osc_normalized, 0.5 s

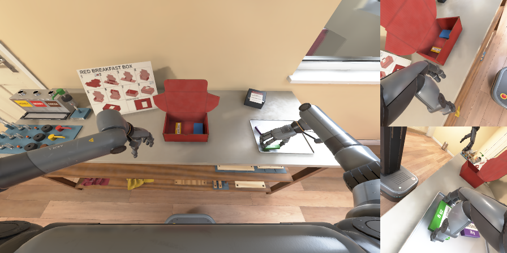R 503 -459 21, 0 1 -100, 1 100 1, 83, tips 17 -1 125, 28 98 126, 6 100 124, -17 99 121. L 419 215 129, -26 16 -95, -83 47 31, 69, tips 17 -4 124, 27 -90 125, 6 -90 125, -16 -90 121. Base. Head 0 52. Camera 125 0 669, 62 0 -79, 0 -100 0

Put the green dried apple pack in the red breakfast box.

[0.001, -0.001, 0.116, 0.000, 0.000, 0.000, -0.39, 0.000, 0.006, 0.000, 0.000, -0.008, 0.002, 0.000, -0.007, 0.000, 0.001, -0.006, 0.001, 0.000, 0.000, 0.000, 0.000, 0.000, 0.000, -0.44, 0.000, 0.000, 0.000, 0.000, 0.000, 0.000, 0.000, 0.000, 0.000, 0.000, 0.000, 0.000, 0.000, 0.000, 0.000, 0.000, 0.000]
